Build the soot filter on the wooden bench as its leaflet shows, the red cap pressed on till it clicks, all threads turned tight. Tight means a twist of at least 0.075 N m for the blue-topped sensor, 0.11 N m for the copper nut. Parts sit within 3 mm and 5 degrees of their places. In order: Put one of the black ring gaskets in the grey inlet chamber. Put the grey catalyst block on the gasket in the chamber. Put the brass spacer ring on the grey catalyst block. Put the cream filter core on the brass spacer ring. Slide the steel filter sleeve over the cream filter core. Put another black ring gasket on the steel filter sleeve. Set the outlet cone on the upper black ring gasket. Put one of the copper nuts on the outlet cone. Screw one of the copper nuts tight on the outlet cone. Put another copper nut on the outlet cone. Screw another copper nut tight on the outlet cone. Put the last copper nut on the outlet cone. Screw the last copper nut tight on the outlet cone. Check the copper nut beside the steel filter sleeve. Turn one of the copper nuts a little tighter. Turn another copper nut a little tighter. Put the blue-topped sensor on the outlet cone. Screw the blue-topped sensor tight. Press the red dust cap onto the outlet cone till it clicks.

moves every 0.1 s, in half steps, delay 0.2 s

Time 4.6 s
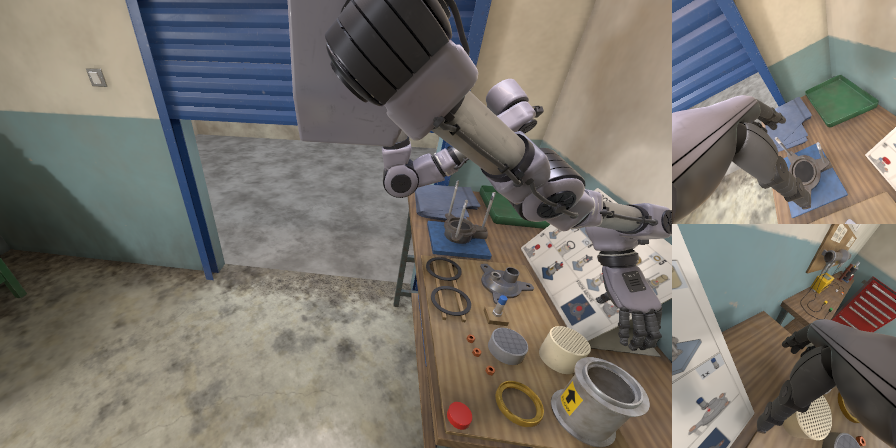C533 R664634365515599506513504401096t515488623i526605624m505606625r484606622l460602603e583550360 L623582474521598498490500401096t515512623i526395624m505394625r484394622l460398603e547586444

hold
R502498498500500498500 L492508502500500504500
R506498492502502496500 L480522507502500508500
R509496481502506492500 L455548518507500518500
R516488469501510486500 L427574528512500527500
R518482457501514480500 L394594540514500539500
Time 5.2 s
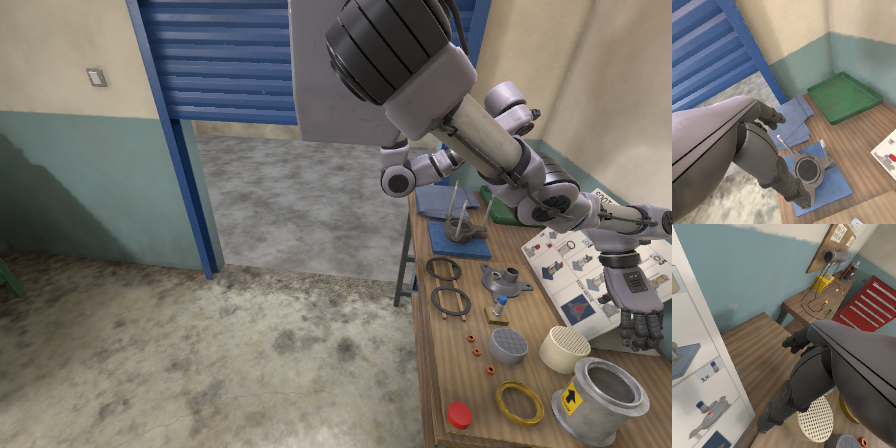C533 R665634364517598507512505401096t515488623i526605624m505606625r484606622l460602603e582552360 L620585475517598499490501401096t515512623i526395624m505394625r484394622l460398603e546586445

R515476441503516474500 L361608552517500549500
R508466427500518470500 L329606561519502555500
R497456416498520468500 L301600569521504561500
R485448409496520466500 L290578572521504563500
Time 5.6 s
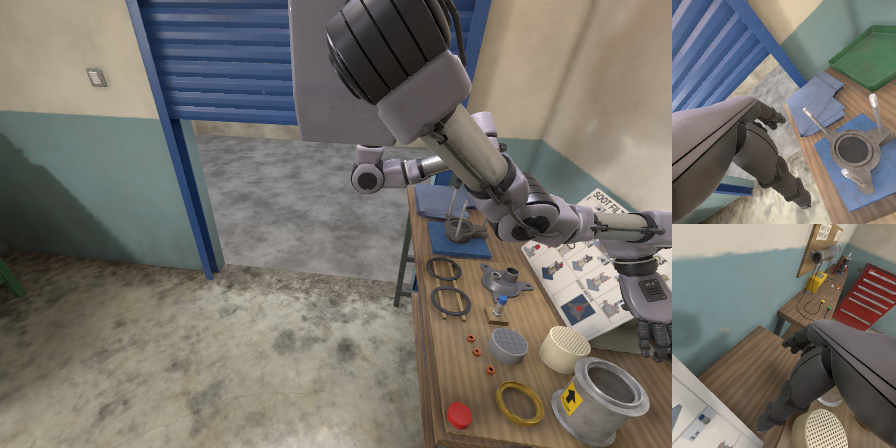C533 R670628351535593505501505400096t515488623i526605624m505606625r484606622l460602603e573563357 L590607486483598511487509401096t515512623i526395624m505394625r484394622l460398603e517586456

R473440403494520466500 L282556572522506565500
R457432402492518466500 L286532572521506563500
R447426405490518466500 L293510569519506559500
R439424413490516468500 L321492560517506551500
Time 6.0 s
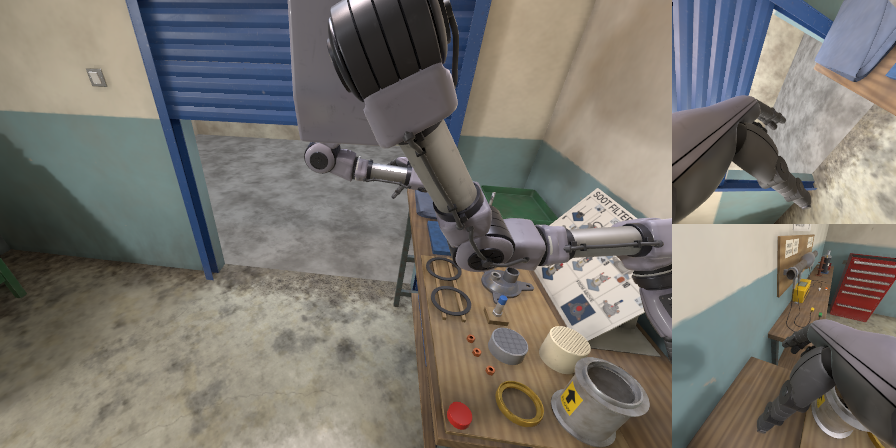C533 R667617334553585498490503401096t515488623i526605624m505606625r484606622l460602603e562572354 L550619499448582524479515403096t515512623i526395624m505394625r484394622l460398603e493577465

R438424425488514471500 L355480550514506543500
R436426435489512475500 L392480536510506534500
R439434449489510479500 L431482524505504524500
R448442459491506482500 L465490512503502514500
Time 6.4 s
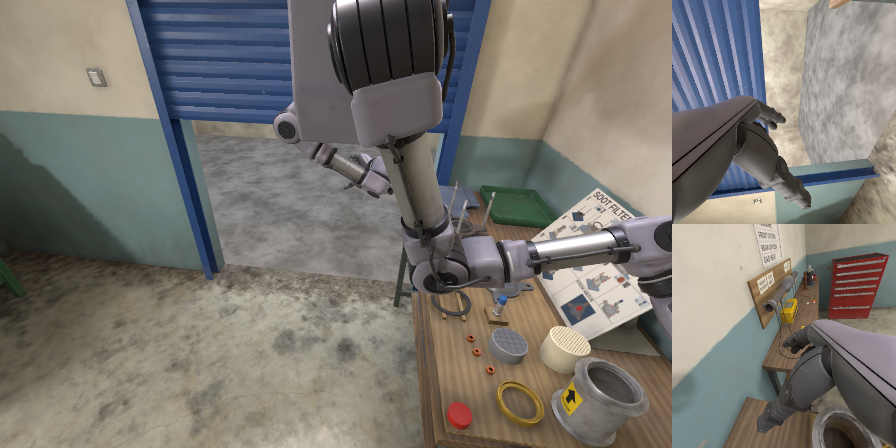C533 R655601317569571486481500402096t515488623i526605624m505606625r484606622l460602603e546581350 L514616512425556535469517406096t515512623i526395624m505394625r484394622l460398603e471559475

R456454470491504486500 L488496505
R469464480493504488500
R479478487 L500500500
R490488493498502496500
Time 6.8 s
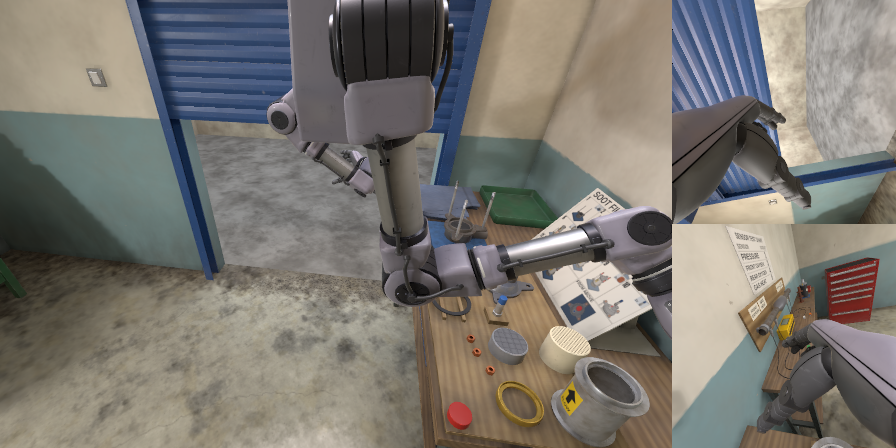C533 R645590309576561479477497403096t515488623i526605624m505606625r484606622l460602603e535585347 L507614514421549537466516407096t515512623i526395624m505394625r484394622l460398603e467553477

hold
hold
hold
R500500500
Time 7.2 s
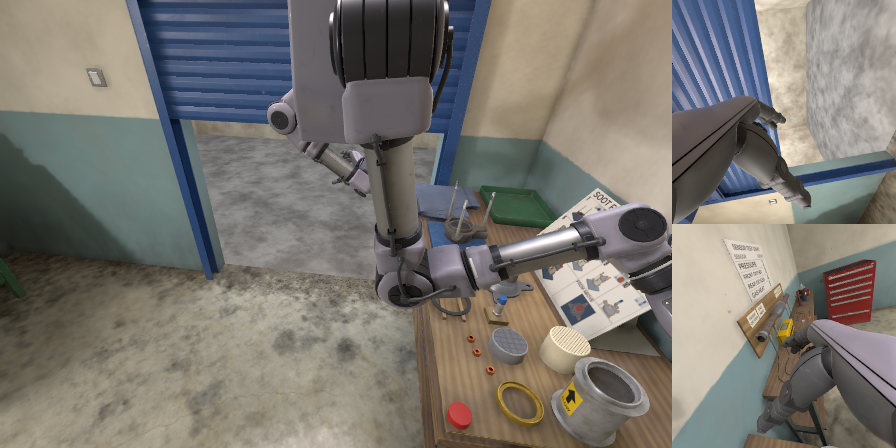C533 R643587308578559478475496403096t515488623i526605624m505606625r484606622l460602603e532586346 L507614514421549537466516407096t515512623i526395624m505394625r484394622l460398603e467553477

B499502502
B495507507
B490515515
B485523523
L498498504 B480530530
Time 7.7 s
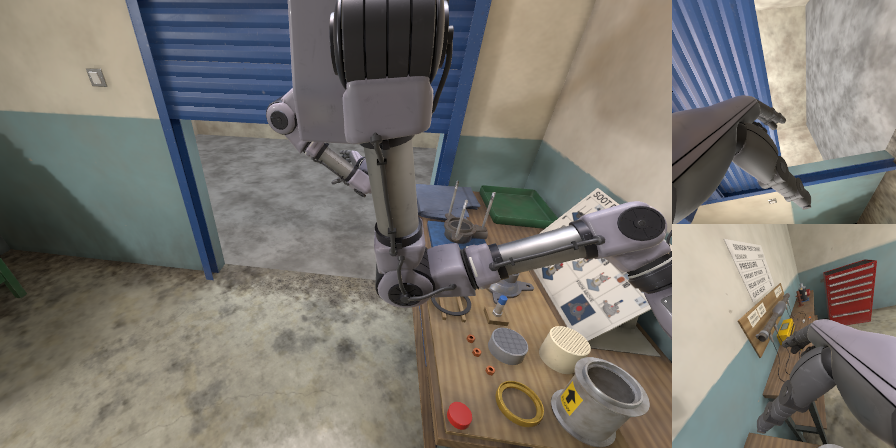C533 R643587309578559478476496403096t515488623i526605624m505606625r484606622l460602603e532586347 L506614514421549536467516407096t515512623i526395624m505394625r484394622l460398603e466553478

B475537537
B471543543
B467549550
B463553554
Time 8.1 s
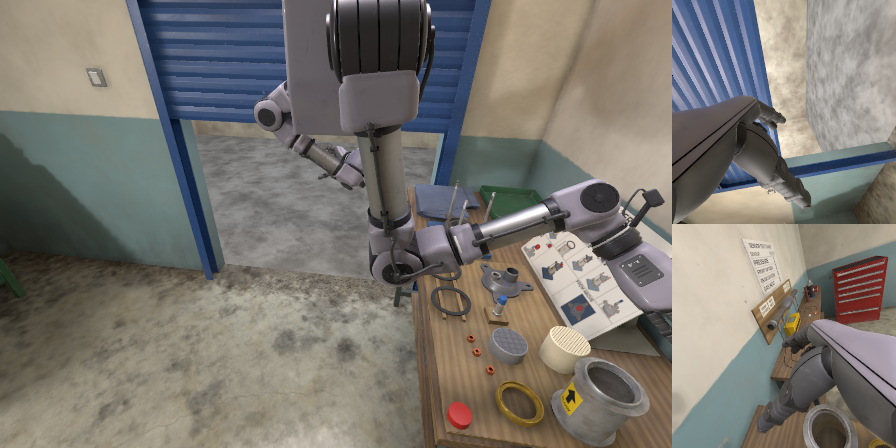C533 R643587337579559486485496401096t515488623i526605624m505606625r484606622l460602603e528586367 L487614528418549529476516404096t515512623i526395624m505394625r484394622l460398603e448553489

B461555556
B459557558
B457560562
B457560563
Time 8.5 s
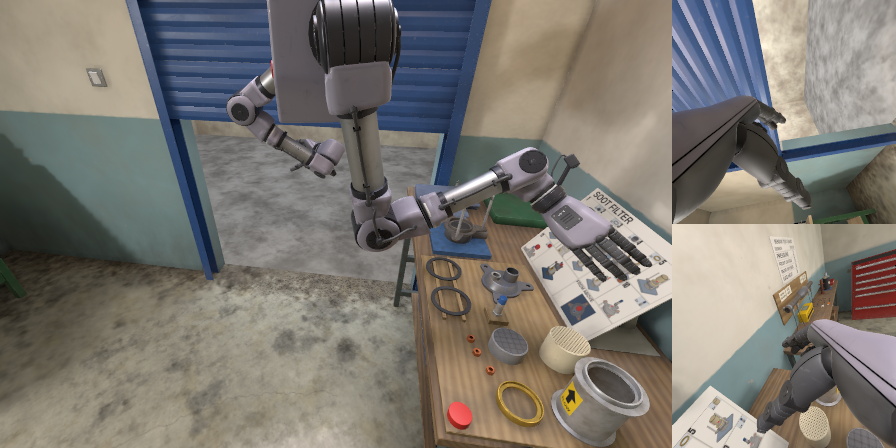C533 R638587381581559498501496400096t515488623i526605624m505606625r484606622l460602603e520586394 L454614546414549516491516402096t515512623i526395624m505394625r484394622l460398603e420553502

B457560563
B459559561
B461556557
B463553554
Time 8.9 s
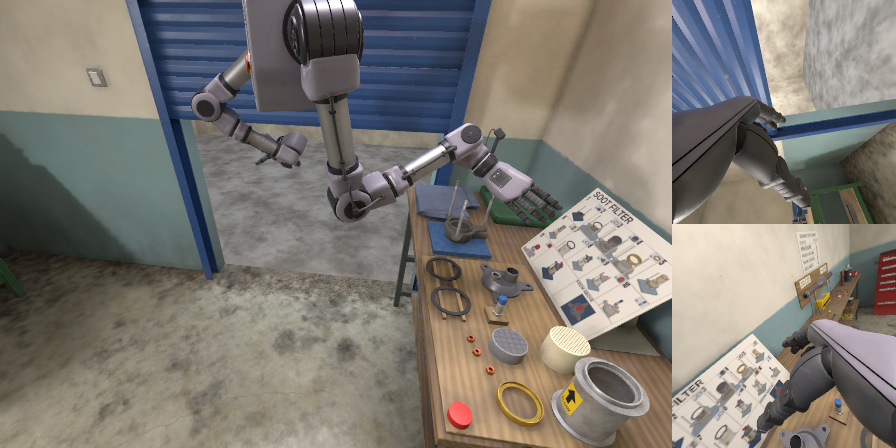C533 R623587431580559512518496402096t515488623i526605624m505606625r484606622l460602603e505585422 L413614560413549500509516402096t515512623i526395624m505394625r484394622l460398603e388553510

B465549550
B469544545
B474539540
B478533533
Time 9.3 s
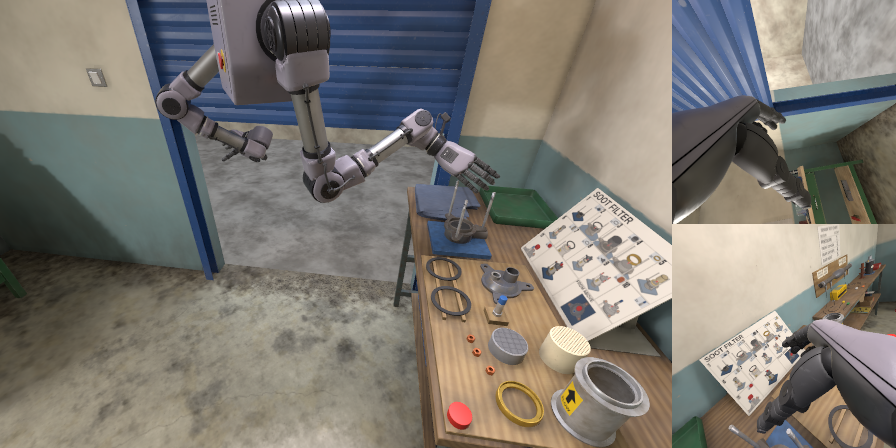C533 R604587470577559524533496406096t515488623i526605624m505606625r484606622l460602603e489585442 L376614565414549487524516404096t515512623i526395624m505394625r484394622l460398603e360553513

B483525526
B488518519
B493511511
hold
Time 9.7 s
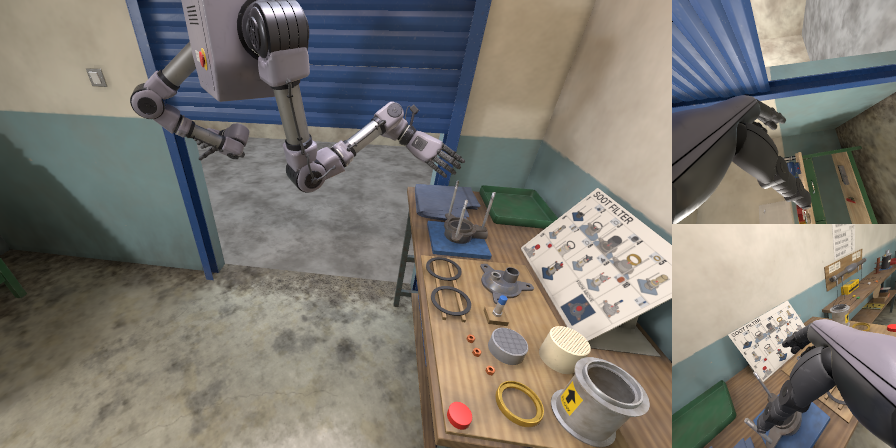C533 R590587491574559531542496409096t515488623i526605624m505606625r484606622l460602603e479586452 L354614566415549479532516407096t515512623i526395624m505394625r484394622l460398603e345553512

hold
hold
hold
hold
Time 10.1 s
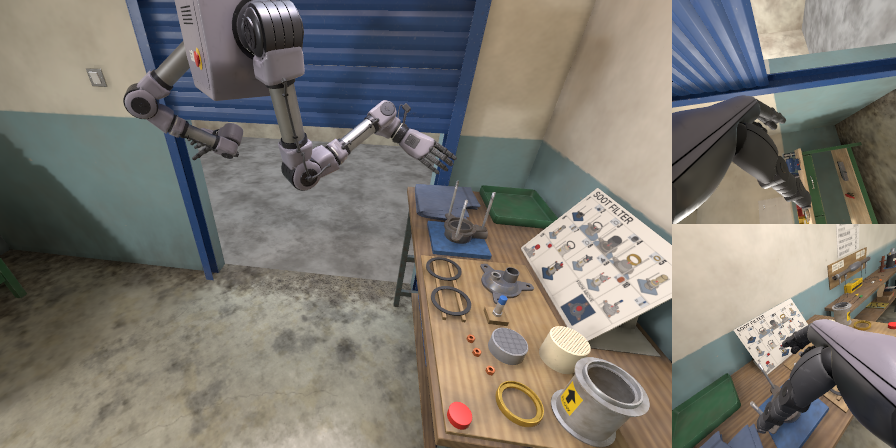C533 R588587494574559532543496410096t515488623i526605624m505606625r484606622l460602603e478586453 L352614566416549478533516407096t515512623i526395624m505394625r484394622l460398603e344553512

hold
hold
hold
Rr501484501l501495502
Rr504456492l506472506
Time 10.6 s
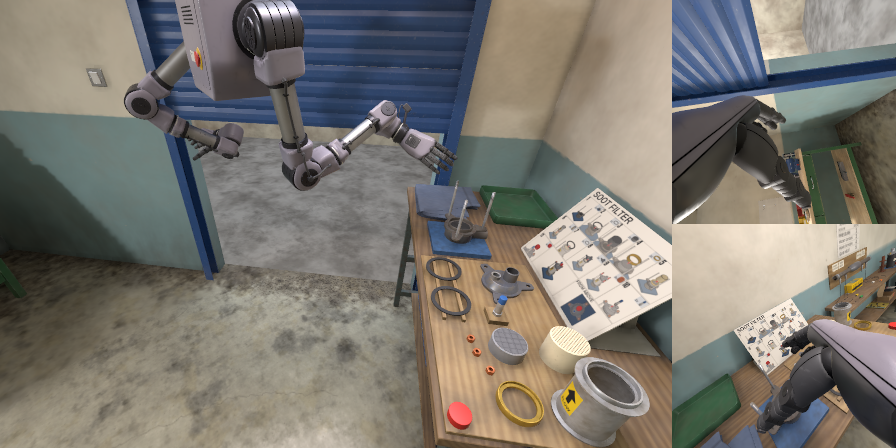C533 R588587494574559532543496410096t515488623i526605624m505606625r484606622l460602603e478586453 L352614566416549478533516407096t515512623i526395624m505394625r484394622l460398603e344553512

Rr505439465l512443490
Rr503453448l511443461
Rr501479458l506468454
Rl501493470
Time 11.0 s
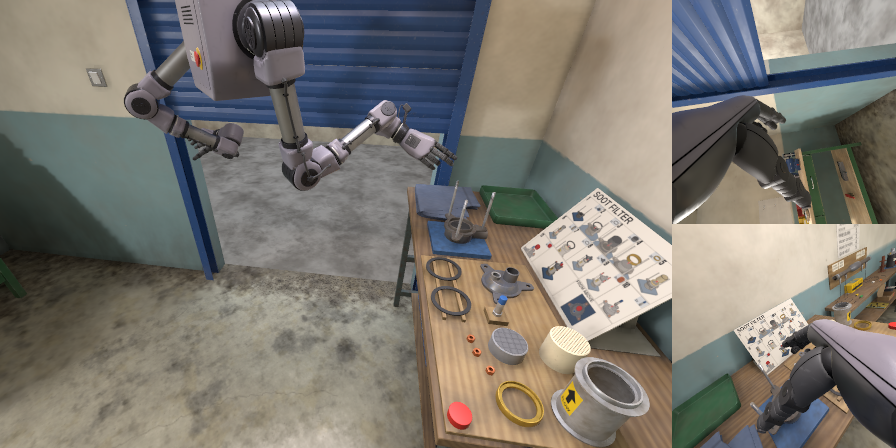C533 R588587494574559532543496410096t515488623i526605624m505606625r489543589l472544593e478586453 L352614566416549478533516407096t515512623i526395624m505394625r484394622l460398603e344553512

Rr500499494l499501489
Rr500501496l500500495
R503498500
R506492499499498494500
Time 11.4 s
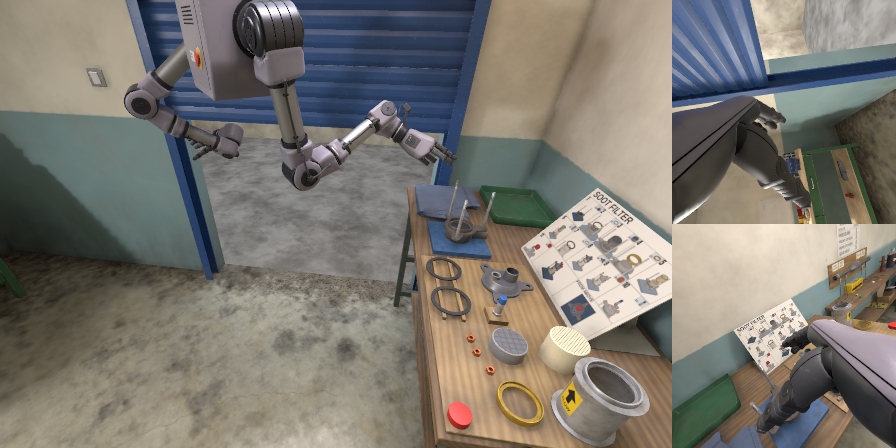C533 R588587494574559532543496410096t515488623i526605624m505606625r489539568l473537561e478586453 L352614566416549478533516407096t515512623i526395624m505394625r484394622l460398603e344553512

R512484501498496489500
R519476502498494483500
R525466503497492478500
R529454504496490472500
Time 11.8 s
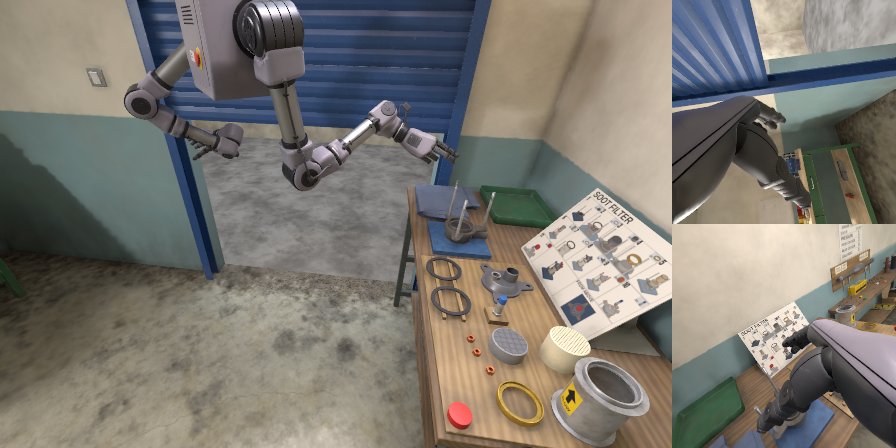C533 R590584494577554534545492411096t515488623i526605624m505606625r489540566l473537559e479586452 L352614566416549478533516407096t515512623i526395624m505394625r484394622l460398603e344553512

R531446508494486468500
R533436512493482462500
R530428517491478456500
R523422522490476453500
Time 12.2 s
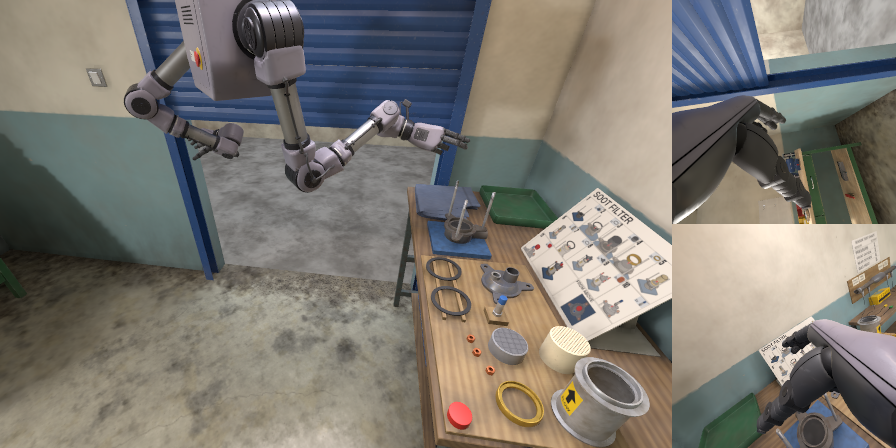C533 R596575496583541538549480415096t515488623i526605624m505606625r489540566l473537559e481586451 L352614566416549478533516407096t515512623i526395624m505394625r484394622l460398603e344553512

R516418529487472450500
R507416538485468449500
R497418545481462448500
R483426550480458450500
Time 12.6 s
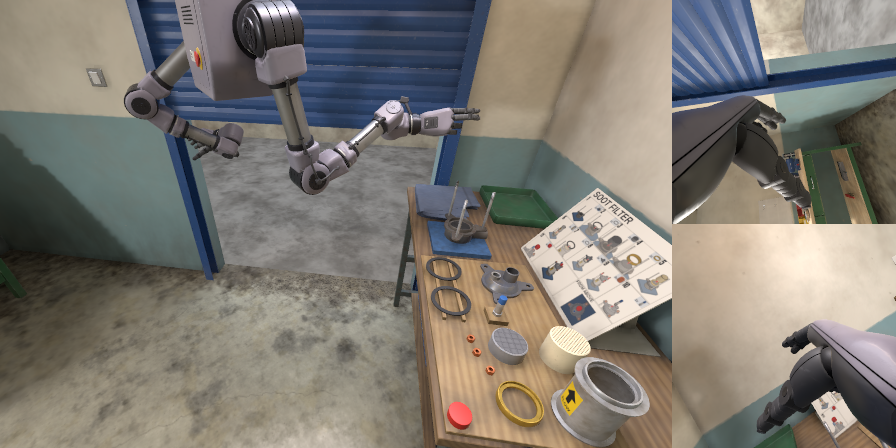C533 R601557502584516552553456427096t515488623i526605624m505606625r489540566l473537559e484586447 L352614566416549478533516407096t515512623i526395624m505394625r484394622l460398603e344553512

R470434557475452449500
R457450561471450451500
R446466559467448453500
R438484556464446458500
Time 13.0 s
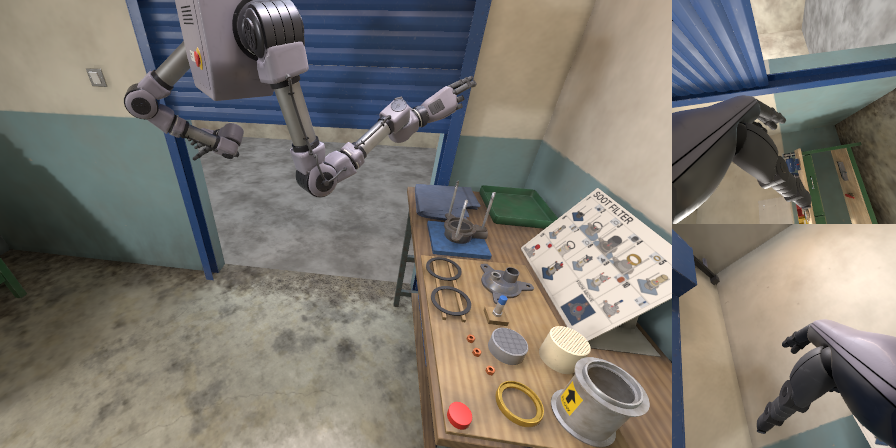C533 R594541515563498577550424458096t515488623i526605624m505606625r489540566l473537559e491585440 L352614566416549478533516407096t515512623i526395624m505394625r484394622l460398603e344553512

R432504552461444461500
R429522545456444465500
R439536535448448469500
R460548527441454471500
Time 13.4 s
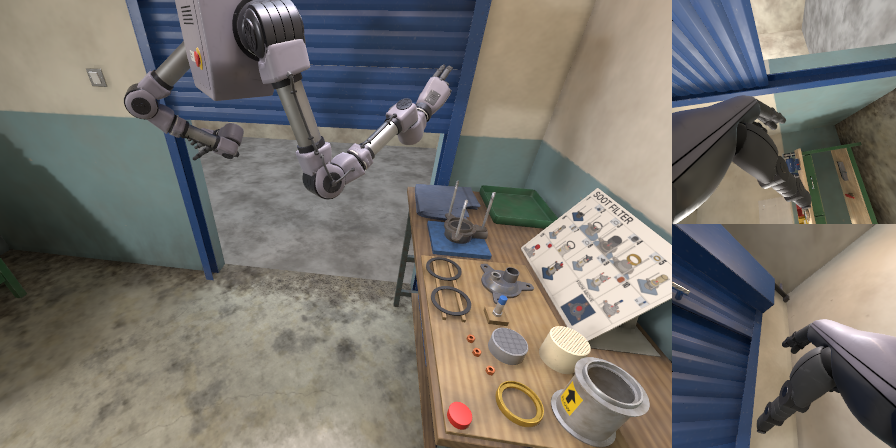C533 R580541527531509595534406498096t515488623i526605624m505606625r489540566l473537559e496583434 L352614566416549478533516407096t515512623i526395624m505394625r484394622l460398603e344553512

R485556516436462475500
R503564502431468479500
R515568484431476486500
R522570467432482492500
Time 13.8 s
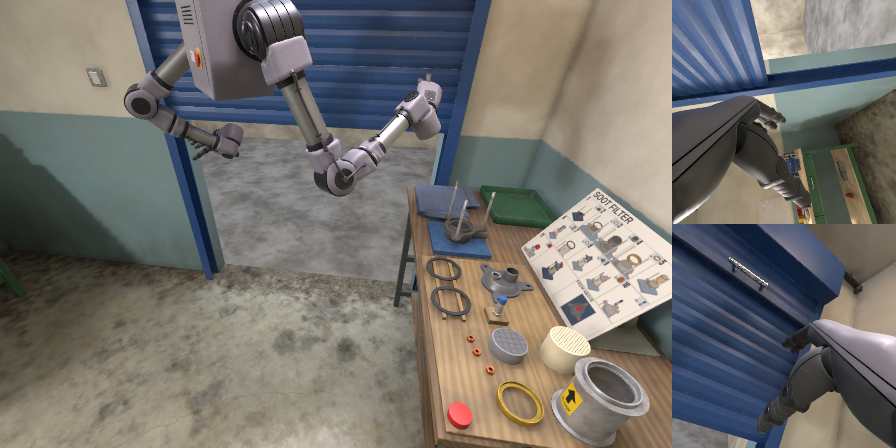C533 R574554530509546588511411545096t515488623i526606624m505606625r489540566l473537559e505580434 L352614566416549478533516407096t515512623i526395624m505394625r484394622l460398603e344553512

R530566453431490496500
R534554441434496498500
R533544435439500502500
R532536429444504505500
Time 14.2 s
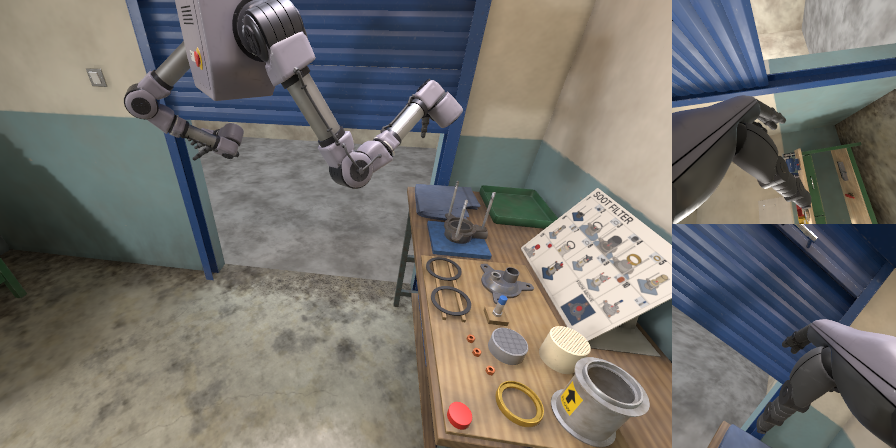C533 R579569520505581558502442582096t515488623i526606624m505606625r489540566l473537559e514575436 L352614566416549478533516407096t515512623i526395624m505394625r484394622l460398603e344553512

R530528430448508506500
R526518435455508507500
R520512443462508507500
R515508449469508505500
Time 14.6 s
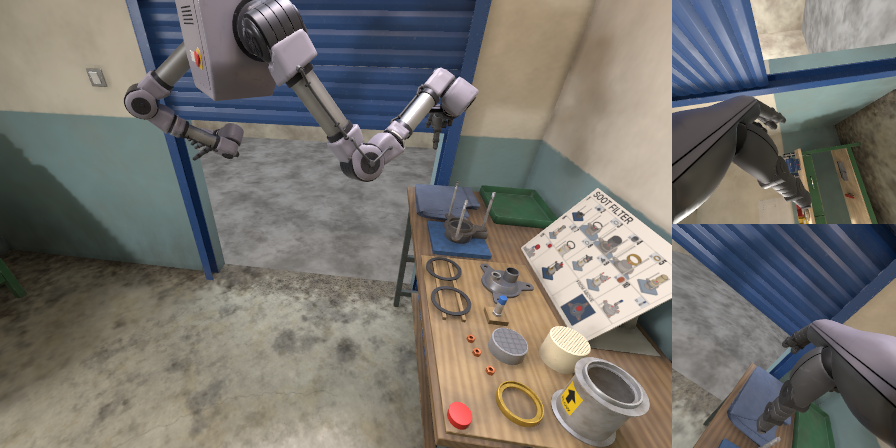C533 R586576505503597525507475597096t515488623i526606624m505606625r489540566l473537559e520571437 L352614566416549478533516407096t515512623i526395624m505394625r484394622l460398603e344553512

R510504460475508504500
R507502473483506502500
R505498486492504501500
hold
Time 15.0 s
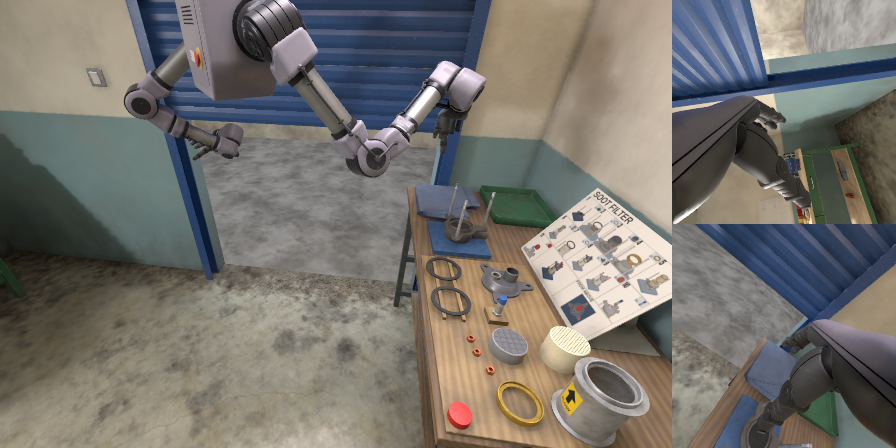C533 R588577495501600507513493599096t515488623i526606624m505606625r489540566l473537559e523569437 L352614566416549478533516407096t515512623i526395624m505394625r484394622l460398603e344553512

R498500499497500500500
hold
hold
hold
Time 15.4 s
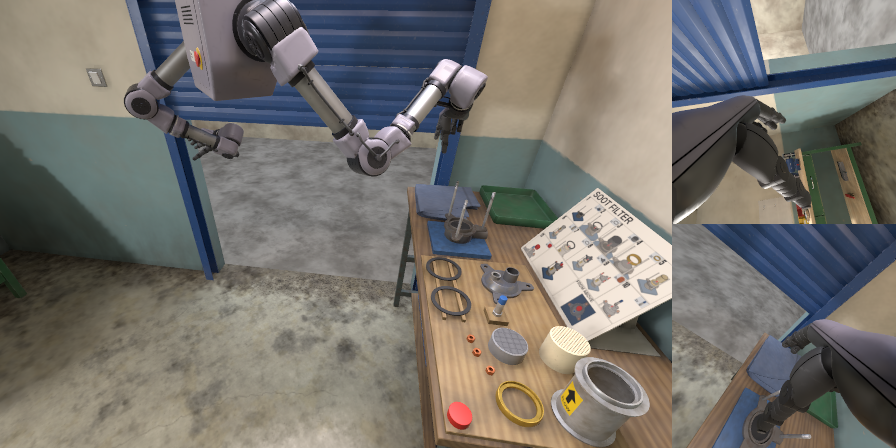C533 R588577494501600505514495599096t515488623i526606624m505606625r489540566l473537559e523569438 L352614566416549478533516407096t515512623i526395624m505394625r484394622l460398603e344553512

R500506500 L500506500
R500516500e501516498 L500516500e500516500
R500530500e501530498 L500528500e500530500
R500540500e501542498 L500540500e500542500
R500546500e498542499 L500546500e503544500
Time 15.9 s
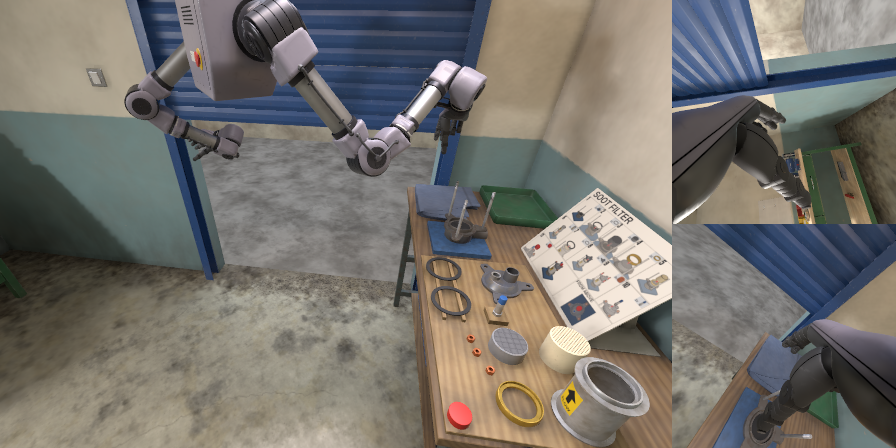C533 R588578494501600505514495599096t515488623i526606624m505606625r489540566l473537559e523570438 L352615566416549478533516407096t515512623i526395624m505394625r484394622l460398603e344554512

R500552500e497546498 L500554500e504548498
R500546500e498544499 L500546500e501544498
R500546500e498544499 L500546500e500544500
R500542500e501544498 L500542500e500542500
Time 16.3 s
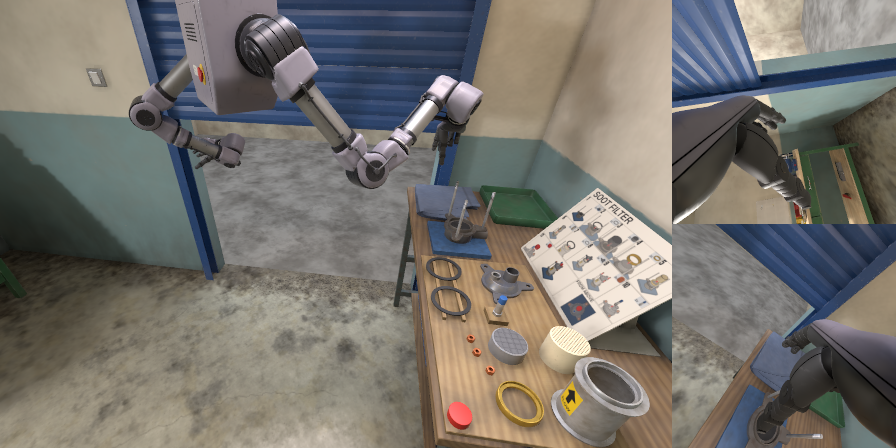C533 R588589494501600505514495599096t515488623i526606624m505606625r489540566l473537559e523581438 L352626566416549478533516407096t515512623i526395624m505394625r484394622l460398603e345565512

R500542500e501544498 L500542500e500544500
R502542501e501544498 L500544500e500544500
R502544501e500544500 L500544500e500544500
R500546500e498546499 L500546500e500546500
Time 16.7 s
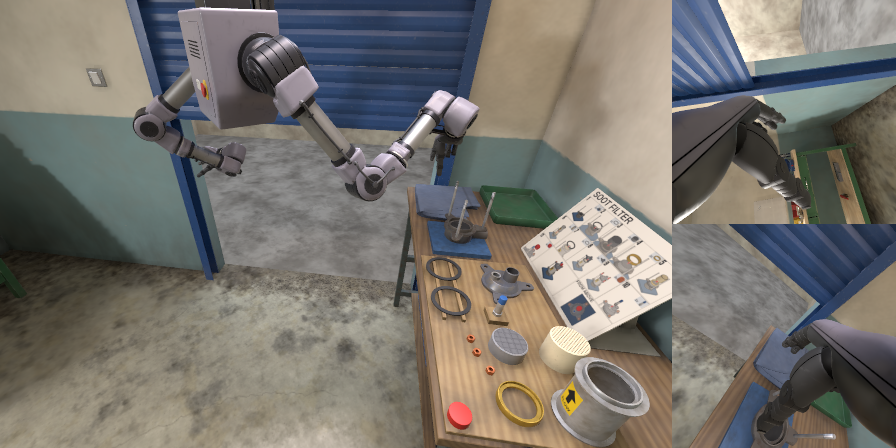C533 R588598494501600505514495599096t515488623i526606624m505606625r489540566l473537559e523590438 L352635566416549478533516407096t515512623i526395624m505394625r484394622l460398603e345574512

R500546500e500546497 L500546500e500546500
R500544500e500546497 L500544500e500544500
R500542500e501542498 L500540500e499542502
R500544500e501544498 L500544500e500544500
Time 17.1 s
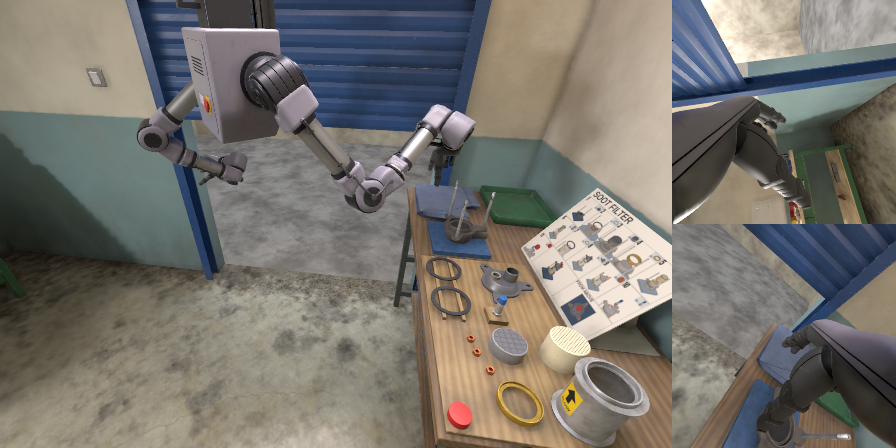C533 R588608494501600505514495599096t515488623i526606624m505606625r489540566l473537559e523599438 L352645566416549478533516407096t515512623i526395624m505394625r484394622l460398603e345584512

R500544500e501544498 L500544500e500544500
R500544500e501544498 L500544500e500544500
R500542500e501542498 L500542500e499542502
R500538500e501540498 L500538500e499540502
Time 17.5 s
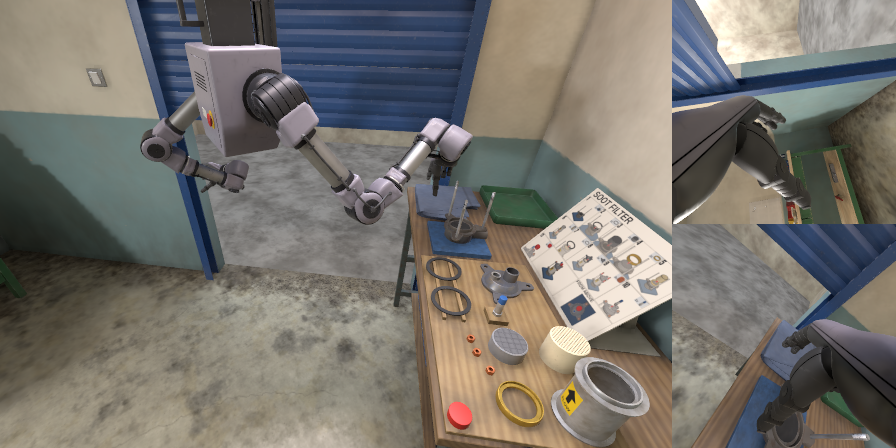C533 R588617494501600505514495599096t515488623i526606624m505606625r489540566l473537559e523608438 L352653566416549478533516407096t515512623i526395624m505394625r484394622l460398603e345593512

R500530500e506538499 L500532500e496536502
R500518500e506528499 L500520500e496526502
R500508500
hold
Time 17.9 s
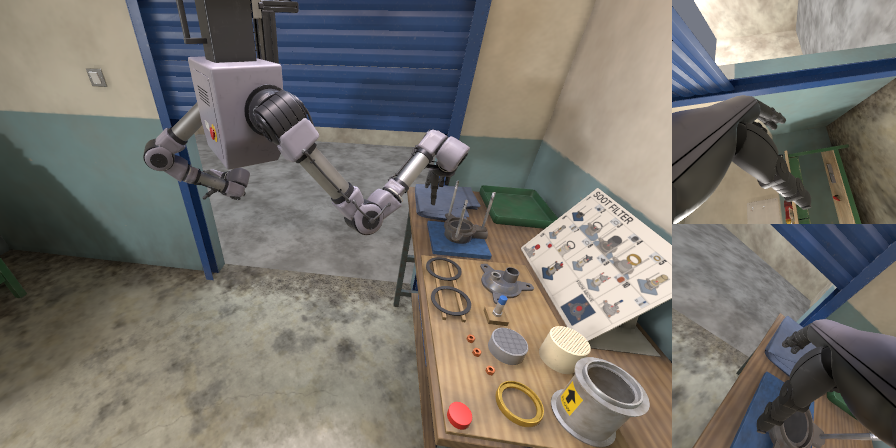C533 R588623494501600505514495599096t515488623i526606624m505606625r489540566l473537559e523614438 L352660566416549478533516407096t515512623i526395624m505394625r484394622l460398603e345599512

hold
hold
hold
E498500
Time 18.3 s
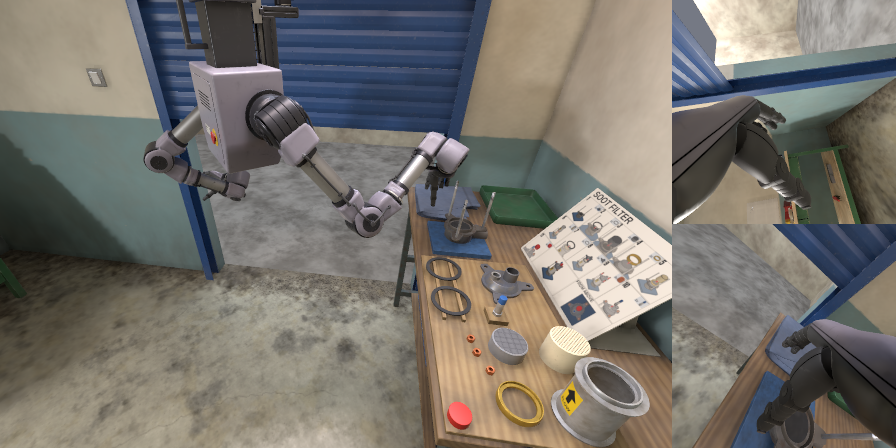C533 R588624494501600505514495599096t515488623i526606624m505606625r489540566l473537559e524616438 L352661566416549478533516407096t515512623i526395624m505394625r484394622l460398603e344600512

E483498
E456496
E423493
E390491
E365488
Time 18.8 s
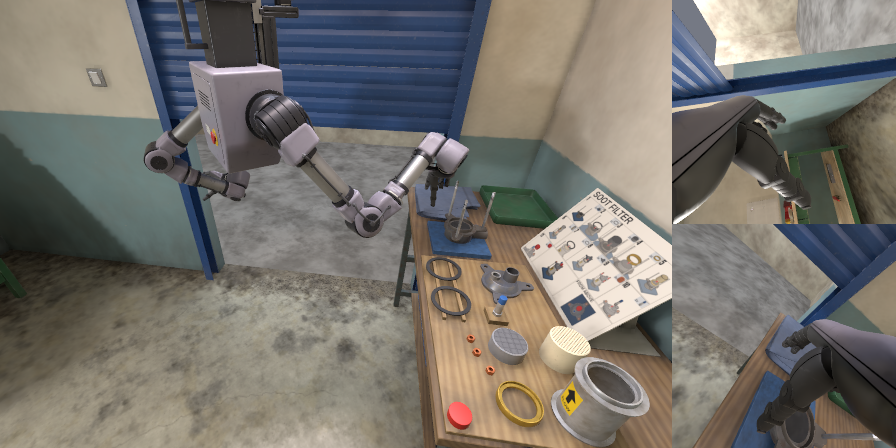C533 R588624494501600505514495599096t515488623i526606624m505606625r489540566l473537559e523616438 L352661566416549478533516407096t515512623i526395624m505394625r484394622l460398603e344600512

E348487
E342486
E349487
E366488
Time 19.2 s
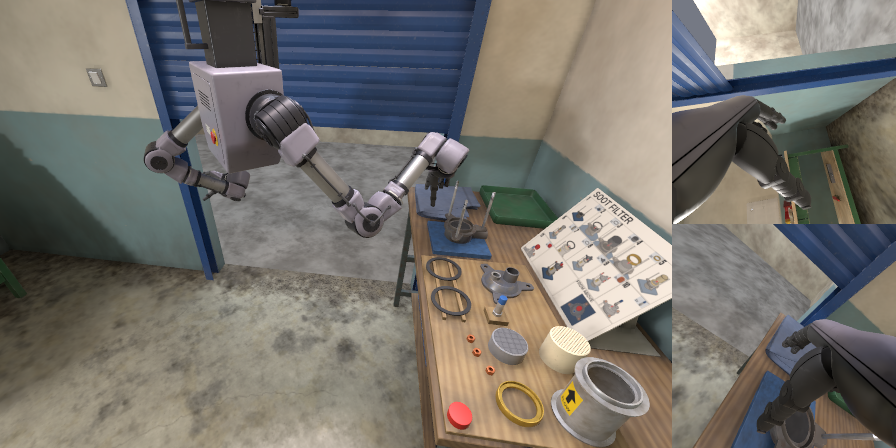C533 R588624494501600505514495599096t515488623i526606624m505606625r489540566l473537559e523616438 L352661566416549478533516407096t515512623i526395624m505394625r484394622l460398603e344600512

E393490
E428493
hold
hold
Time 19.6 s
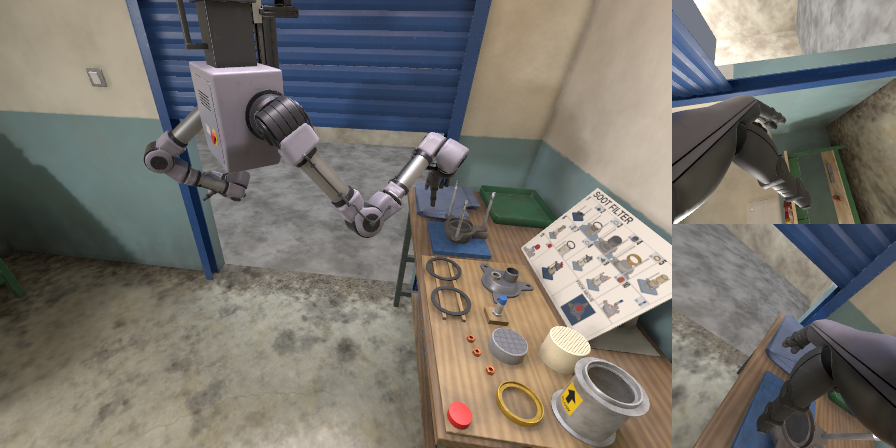C533 R588624494501600505514495599096t515488623i526606624m505606625r489540566l473537559e523616438 L352661566416549478533516407096t515512623i526395624m505394625r484394622l460398603e344600512

hold
hold
hold
hold
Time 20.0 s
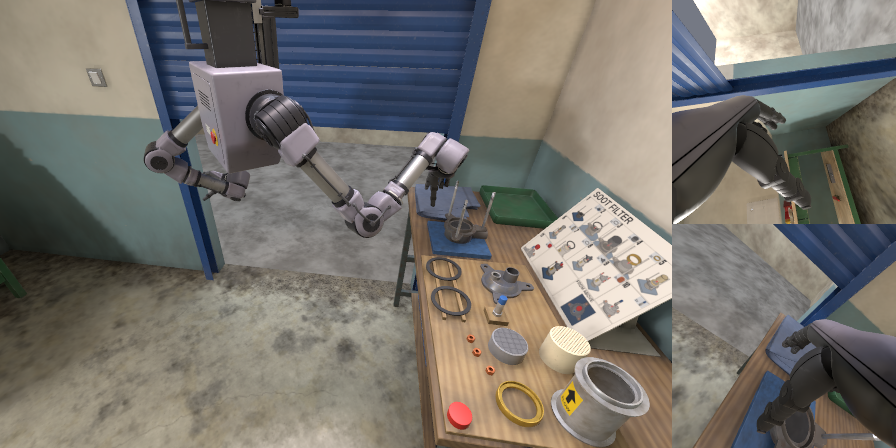C533 R588624494501600505514495599096t515488623i526606624m505606625r489540566l473537559e523616438 L352661566416549478533516407096t515512623i526395624m505394625r484394622l460398603e344600512

hold
R491508474t500503501i500497501m500496500
R482516446t500507501i499493501m500493500
R472524416t500509501i499491501m500490500
R468528401t500510500i499490500m500490500
R477532390503498500500t500510500i499491500m500489500
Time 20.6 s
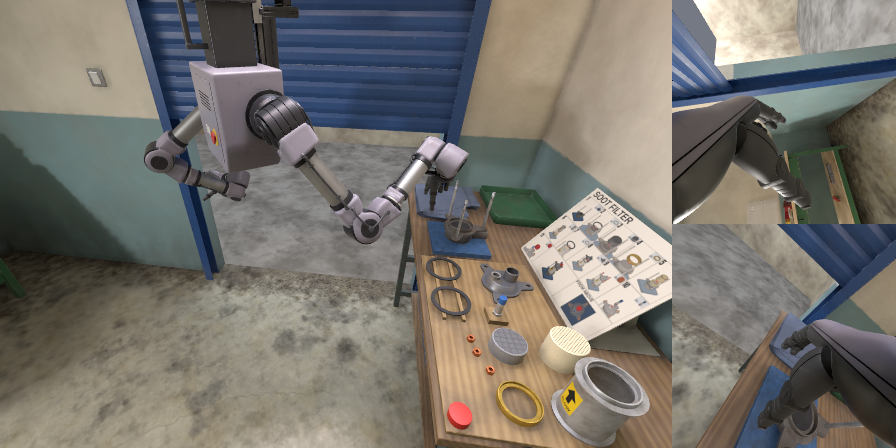C533 R585627485501600505514495599089t515495624i525598626m505599625r489540566l473537559e521617424 L352661566416549478533516407096t515512623i526395624m505394625r484394622l460398603e344600512

R496534388t500511500i499490500m500489500
R528534391t500511500i499490500m500489500
R555534403t500511500i499490500m500489500
R569534413t500511500i499490500m500489500
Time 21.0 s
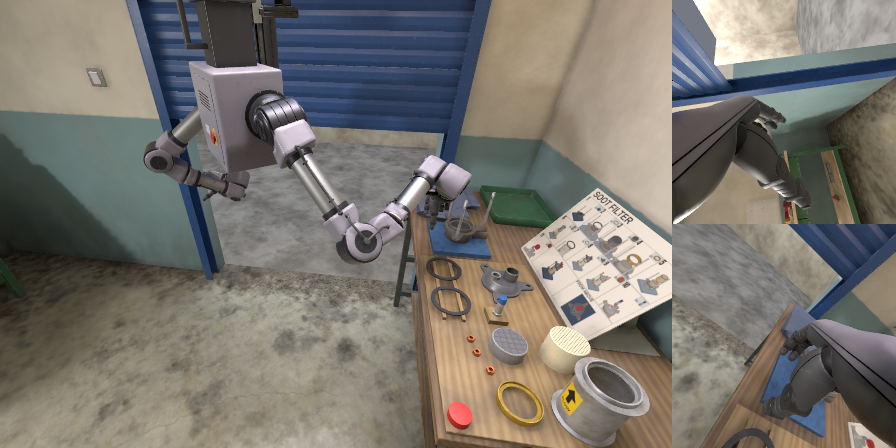C533 R584634462501600505513495599063t515508624i524586626m505585625r489540566l473537559e517605392 L352661566416549478534516407096t515512623i526395624m505394625r484394622l460398603e344600512

R568534424t500510500i499489500m500489500
R547540449t500510500i499489500m500489500
R522540479t500509500i499494500m500495500
R505530496t500504500i499494500m500495500
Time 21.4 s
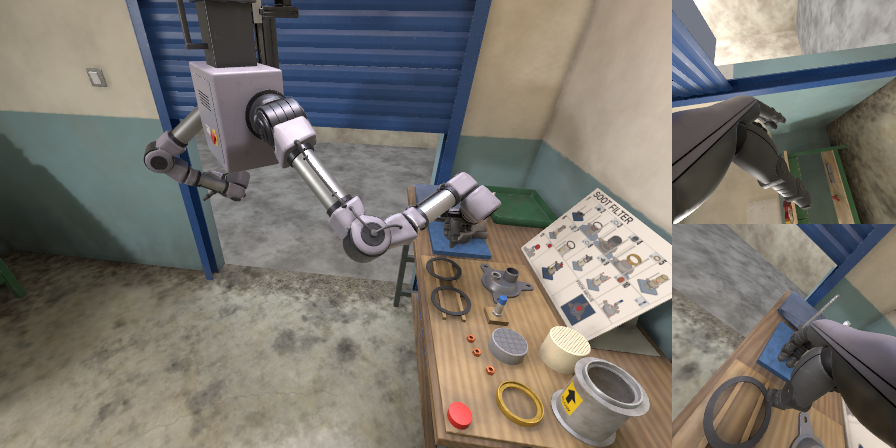C533 R597641447501600506513494599036t515520624i523572626m505571625r489540566l473537559e521600391 L352661566416549478533516407096t515512623i526395624m505394625r484394622l460398603e344600512

Rt500503500m500497500
Rt499500500m500499500
Rt500509498i500494498m500496498r500500498l500501499
R498504501t500501500i500500499m500499500r500500499l500501500
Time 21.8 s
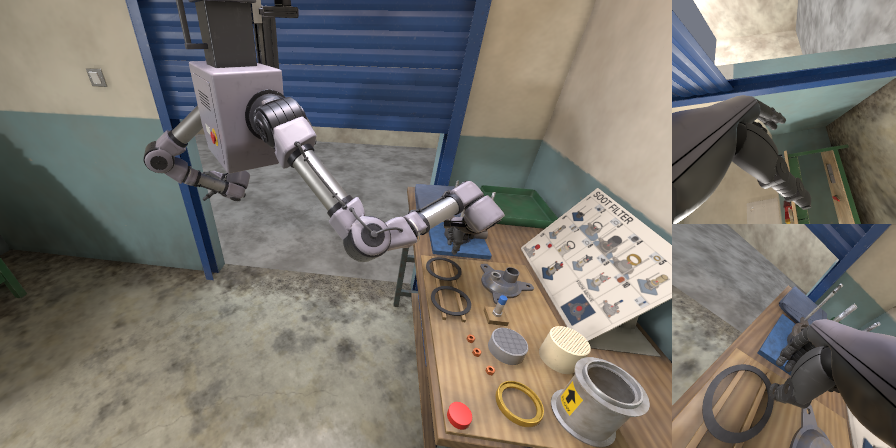C533 R598645446501600506513494599026t515525624i522566626m505567625r489540566l473537559e521602393 L352661566416549478533516407096t515512623i526395624m505394625r484394622l460398603e344600512

R494522509t500503500i500499500m500499500
R489542518t501508498i500497499m500496499r500500499l500500499
R486554525498500501500t500499500i500501500m500501500r500500501l500500501
R486558525m500501501
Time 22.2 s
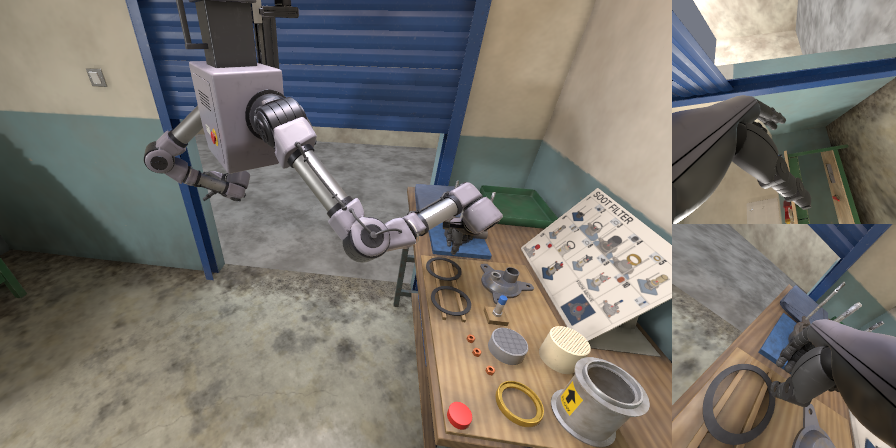C533 R597648447501600506513494599021t515529624i522565625m505565625r489540565l473538559e521603393 L352661566416549478533516407096t515512623i526395624m505394625r484394622l460398603e344600512

R488550521
R492542513t500498501
R495532506
R498526501
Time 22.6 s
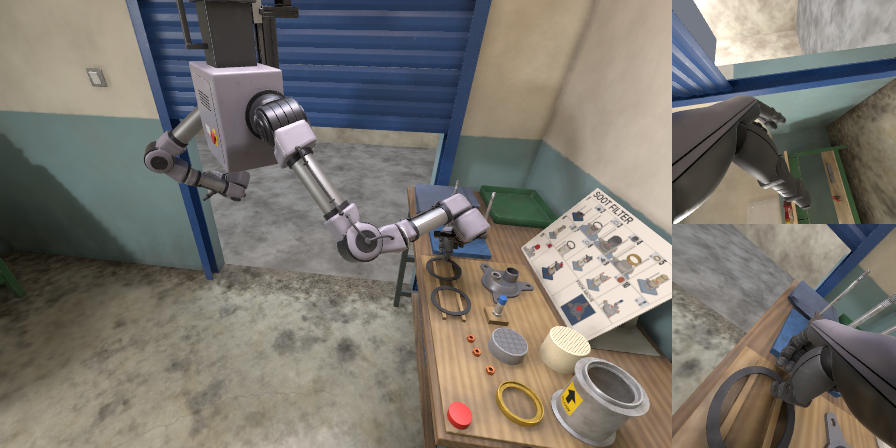C533 R594660452500600505513495599023t515528624i522565625m505566626r489540566l473538560e517611401 L352661566416549478533516407096t515512623i526395624m505394625r484394622l460398603e344600512

R500516500
hold
hold
hold
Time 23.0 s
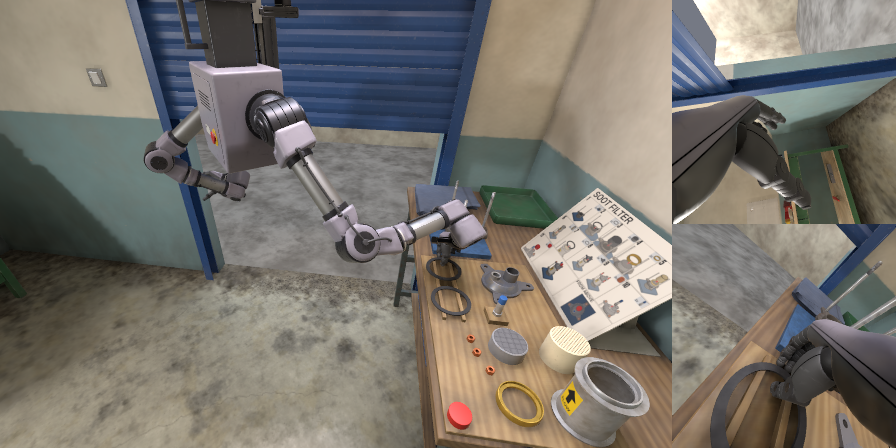C533 R594664452500600505513495599023t515528625i522566625m505566626r489540566l473538560e517612402 L352661566416549478533516407096t515512623i526395624m505394625r484394622l460398603e344600512

hold
hold
R502500499
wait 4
R500502500
R500504500
R498506501
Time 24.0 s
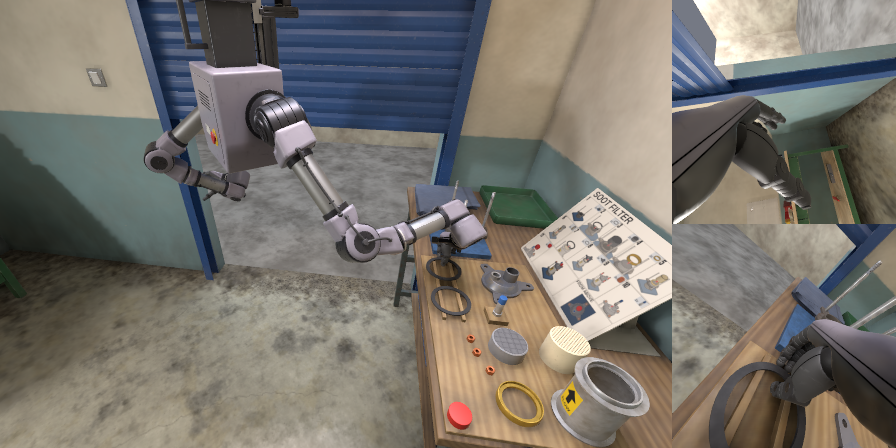C533 R594664452500600505513495599023t515528625i522566625m505566626r489540566l473538560e517612403 L352661566416549478533516407096t515512623i526395624m505394625r484394622l460398603e344600512

R498506501
R500500500
hold
hold
